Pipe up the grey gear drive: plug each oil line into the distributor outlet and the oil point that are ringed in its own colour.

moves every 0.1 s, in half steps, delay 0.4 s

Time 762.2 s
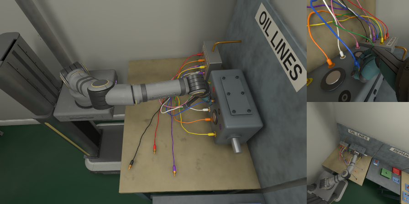C558 R549667353558577474496535594003t515528590i517549591m506538553e447619335

R524498495
R524496495t501517491
R524496495
R520496495
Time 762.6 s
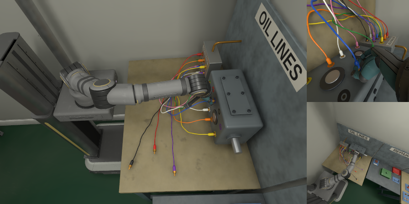C558 R550667353558577474496535594002t516529590i516549591m506538553e449621336

hold
hold
hold
hold
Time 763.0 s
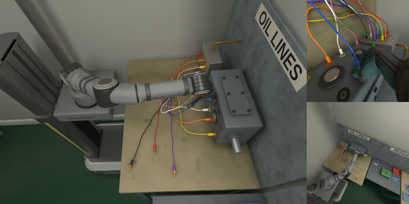C558 R552667353558577474496535594001t517530589i515550592m506538553e451622338

R512496496t500511494i502487493
R508498497t500503499i500496499
R502498500t500499500i500501500
R494498501t499498500i500501500
R482488504t499497500i500502499
R469474506500504500500t500497500
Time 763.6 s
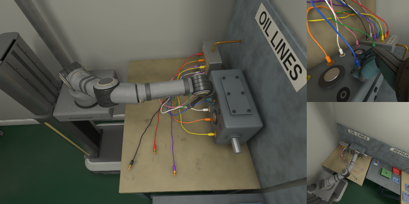C558 R552667353558577474496535594001t517530589i516550592m506538553e451622338

R446462507502516498500t499495501i499505500m500499502
R426460502503530494500t498496501i499504500m500499506e412434461
R407474486507546491500t498497501m500498506
R397494469508558487500m500499506
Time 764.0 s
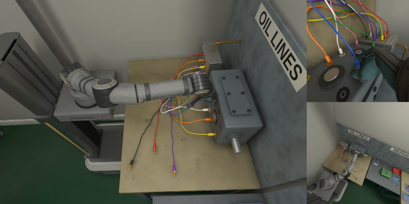C558 R551665353558577474497535594005t517527589i516553591m506538553e449619336

R395512451510566487500t499499500m500500504
R395528441510568487500t499499500m500501503
R399536437510570487500
R402540432510570487500
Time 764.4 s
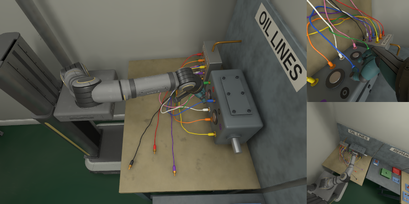C558 R538660352555575464517532593010t515524590i515557591m506536559e434608331

R404542432510570487500
R408544429510568487500
R410546431510568487500
R416540430510566485500
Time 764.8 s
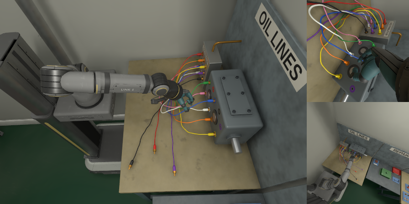C558 R524664343547573450548526584011t515523590i515557591m506537562e420597334

R418536430508568483500
R420534426508570483500
R417542422508572483500e519498526
R417554422506572485500
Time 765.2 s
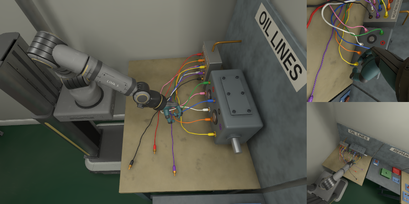C558 R509672332531574440576518562011t514523590i515557591m506537562e415584351

R425564433506568487500
R436570446505562489500
R455566464503546494500
R471558478501530496500
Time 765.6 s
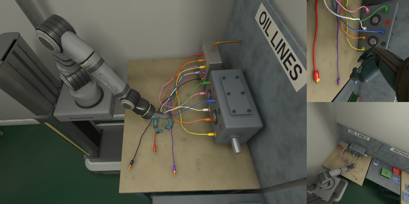C558 R497678322516575436594507532011t514523590i515557591m506537562e419580365

R484540488
hold
hold
hold
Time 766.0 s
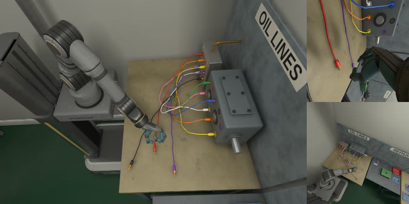C558 R487688314501576435600501502011t514523590i515557591m506537562e425583361

hold
R502510500t500501500i500499500
R502520500502502500500t500502499i500498499
R500532500t501506498i501494498m500500498
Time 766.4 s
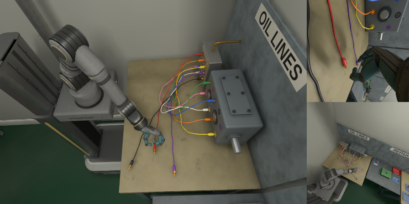C558 R486692313498576435600500498011t514523590i515557591m506537562e428585359

R500538502t500502500i500498500m499500500
R500536502t501505499i501495499m500500499
R500532502t499498501i499502501m500500501
R502528500m500500501
R502526500
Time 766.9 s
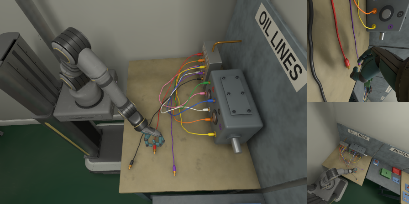C558 R486695313498577436600500497006t515526589i515553590m506537561e430586357

R502522498t500498501
R500520500
hold
hold
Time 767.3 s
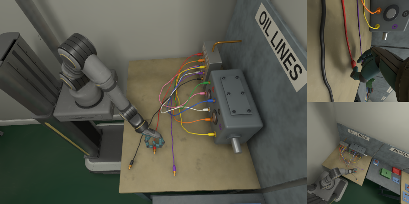C558 R486700313498577436600500497007t514525590i515554591m505537562e434589354

hold
hold
Rt501505500i501496500
hold
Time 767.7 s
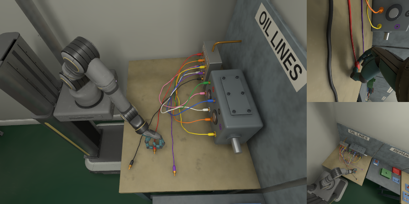C558 R486703313498577436600500497009t514525590i515555591m505537562e436591353

hold
Ri500495500
hold
Rt500497500i499500500
Rt501501498i501497498m500500499
Rt501505497i501493497m500500497
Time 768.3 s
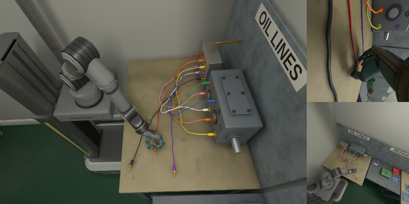C558 R486703313498577436600499497004t514528590i515553591m505537562e436591353

Rt502508496i502490495
Rt501507497i501492497m500500497
R498494502500498502500t501509496i502491496m500500497
R500476502
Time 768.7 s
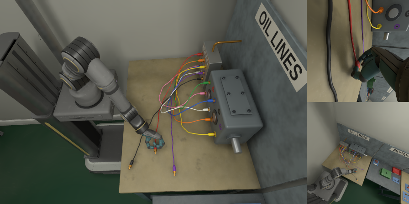C558 R486703313498577436600499497004t514528590i515552591m505537562e436591353

R505452507499488504500m500500497
R514424514497474506500t501506498i501494498
R524406527495456509500t501503499i500496499m500500498
R535390540493444511500m500500498
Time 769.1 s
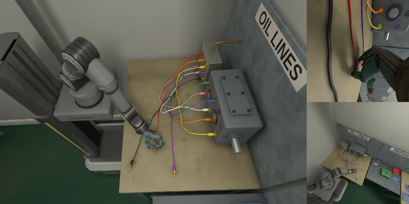C558 R486703313498577436600500497002t515529589i515550590m505537558e436591353

R542392547492438513500
R543402549492442513500t500504498i500495497m500501498
R543414549492446513500t500506498i500494497
R540426545493452511500t501507497i501493496
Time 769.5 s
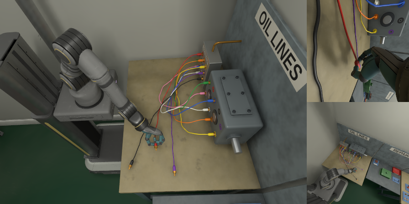C558 R488694315503576435600502508002t515529590i516550591m505537555e429585358

R538436543493458509500t501508497e463492509
R537446539493462509500t500507497e472494506
R537450537495464507500t500503498i501496498
R547446548495458509500
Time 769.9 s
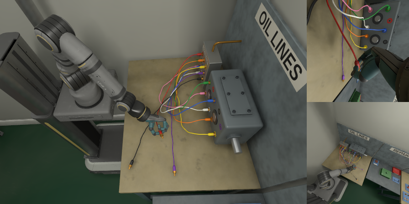C558 R495678323519574436592509538003t515528590i515550591m505538553e418580365

R557440565493448511500
R569440582492438515500t500504499
R577446593490434517500
R585462598490430517500t501505499i501495498
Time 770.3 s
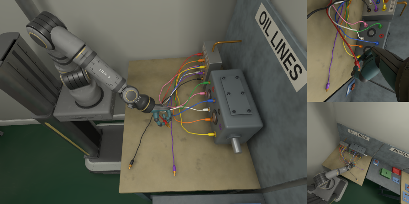C558 R501668329529573439581515556003t515529590i515550591m505538553e413578367

R590478601490430515500t501506498i501494498
R596496598490430515500t501507497i501493497e584532463
R601510592492432513500t501508496i501492496e602542475
R599522580492436513500t501509496i501491495e611552487
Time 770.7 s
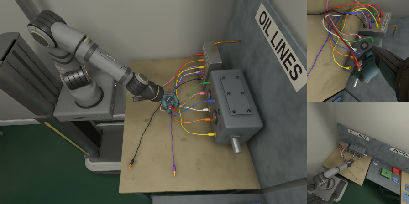C558 R511659341542573447560521577003t515528590i516550591m505538553e414578368

R593530562491442511500t501510495i502490494e610558496
R580530542493456509500e597556503
R564528526495472505500e576548510
R546520512498484502500e552534511
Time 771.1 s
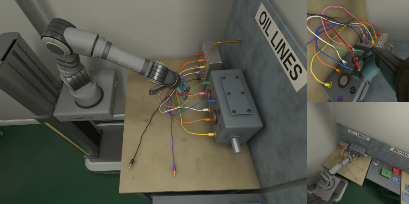C558 R526657357553575461527529592003t515529590i516550592m505538553e425582362

hold
Rt501506497i499493496
R504500499t501504499i499496498
hold
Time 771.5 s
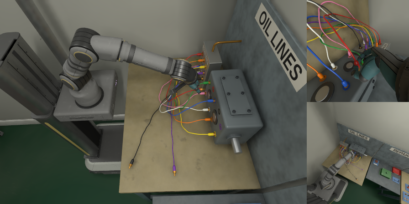C558 R539661365558577473500533594002t515529590i517549592m505538553e441591362

hold
hold
R502500500500502502500
R514500498499506510500
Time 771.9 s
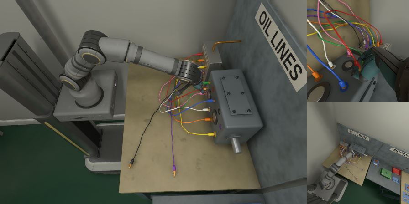C558 R542663366559577475497534594002t515529590i515549591m505538553e444593363

R526500497501512520500e541534521
R530500496499510520500e545538522
R526500499e537532521
R518500500e524520515
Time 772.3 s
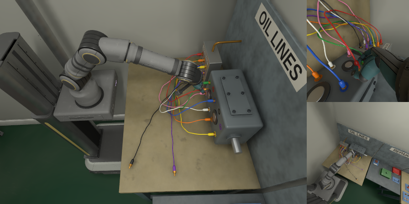C558 R543663366558577475497533594003t515528590i516550592m505538553e444593363

R514500500e516514512
R514500498e511512511
R512500500e511512509
Re507508507
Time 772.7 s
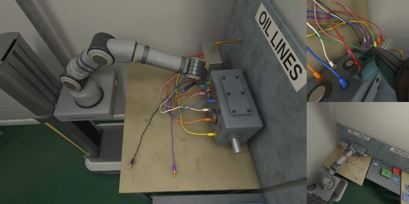C558 R546663365549582472498534594003t515529590i516550592m505538553e451599366

R506498499
hold
Rt501505497i501495497
Rt501507497i501494497
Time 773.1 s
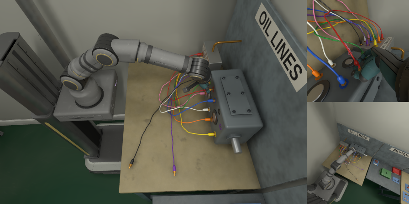C558 R548663366549582471498534594002t515529590i516549591m505538553e453601367

Ri501493496
Rt500510495i501490494
R506500497t502516492i503485491m500500501
R510500497t502518490i504484489
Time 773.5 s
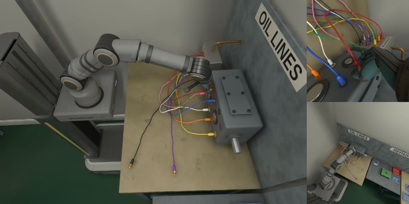C558 R549663366549582471498534594002t515529590i516549591m505538553e453601368

R516498496i504483489
R518498496m500500499e515518508
R519496493e515518510
R522496495e515520510
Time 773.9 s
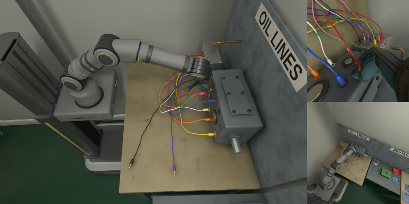C558 R549663366549582471498534594002t515529590i515549591m505538553e453601368

R522496495500502498500e519520508
R521496493e515520506
R520496495
hold
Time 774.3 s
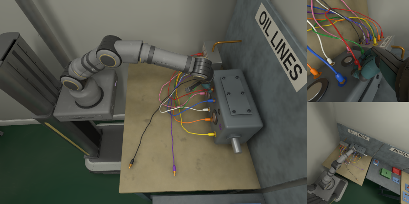C558 R551663365549583472498534594001t516530590i515550592m505538553e456604369

hold
hold
hold
R512496496t500509496i502490495
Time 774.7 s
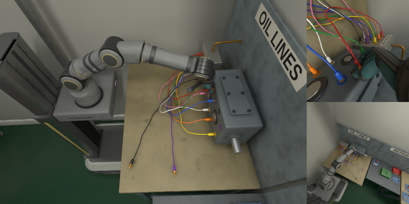C558 R552663365549583471498534594001t517531589i515550592m505538552e457605370

R508498497t499500500i500499500
R502500500t500499500i500501500e495492511
R492500501t500498500i499501500e492486513
R480488505t500498500i499502500e484476514
R469476506t500497500i499502499e473462512
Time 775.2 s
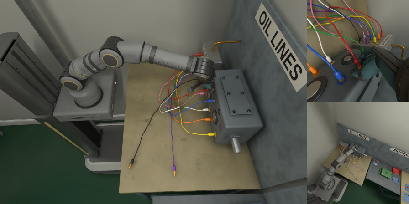C558 R552663365549582471498534594001t518531589i517550592m505538552e457606370

R446462505t498495500i499505499m500499504
R427458499t498495501i499504500m500498506
R410464473t498497501m500499507
R400474445m500500505
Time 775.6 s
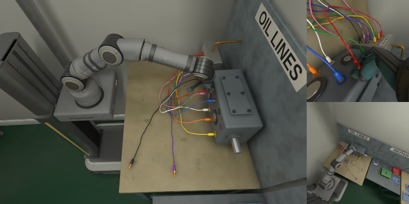C558 R550662366549582471499534594005t517528589i515553592m505538552e455602372

R398482415t499499500m500501504
R400490398
R407494389m500500502
R415496388
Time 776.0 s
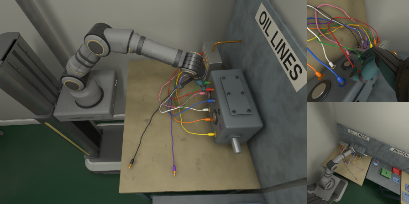C558 R540657364550582471499534594010t516523590i514557592m505536559e447594373

R424496399
R436498410
R450500430
R464500444
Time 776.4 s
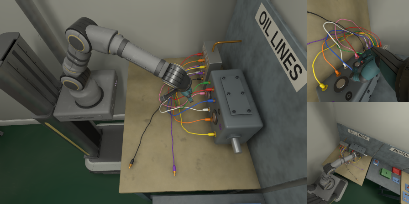C558 R525655349550582471499534594012t515523590i514557592m505537562e437586370

R477500465
hold
hold
hold
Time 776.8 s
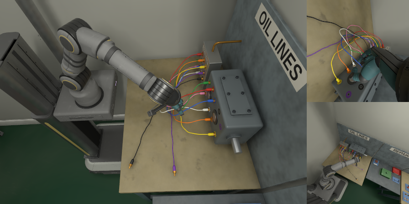C558 R515655336550582471499534594011t515523590i514557592m505536562e433585366

hold
hold
R504500501502500500500
R511500507503500496500
R522502513509500489500
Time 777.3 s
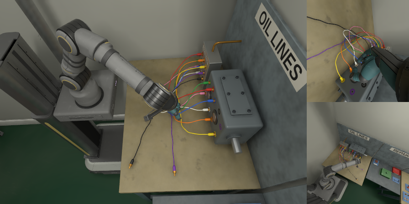C558 R513655333549582471499534594011t515523590i514557592m505536562e432585365

R533504522512500482500
R544506531517502476500
R555506535520504469500
R565504538523508463500
R573502535527514458500
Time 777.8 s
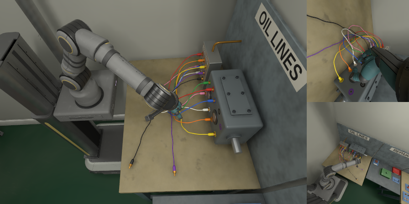C558 R516655334553581474500531595011t515523590i514557592m505536562e432585365

R579500530528520454500
R579500520530530454500
R576502508531538456500e511514476
R570508493531548460500e511516472
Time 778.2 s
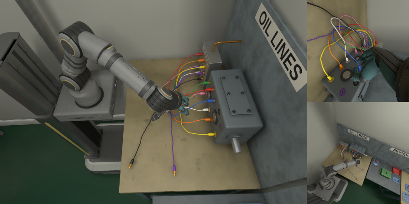C558 R525656340566573481508519598011t515523590i514557592m505536562e434586364

R560520478530556466500e510516470
R546536464529564474500e510518470
R526554454528570486500e510518470
R507566443528572496500e506518471
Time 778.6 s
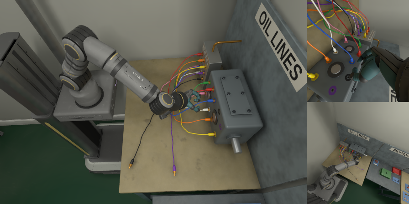C558 R538655343578559479527499596012t515523590i514557592m505536562e436588360

R490558421520574501500e500512472
R474538392510572503500e490506473
R459518370503572506500e483500476
R444512362499570508500e477496479
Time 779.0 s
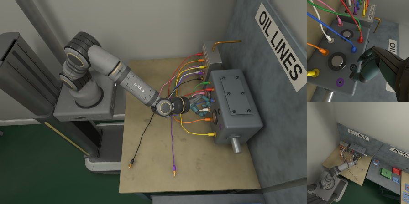C558 R544662336574555461557481580012t515523590i514557592m505536562e438591356

R433514370500566514500e475494481
R424520385504560518500e476494483
R421526405509552521500e476494483
R419530424513546522500e476494485
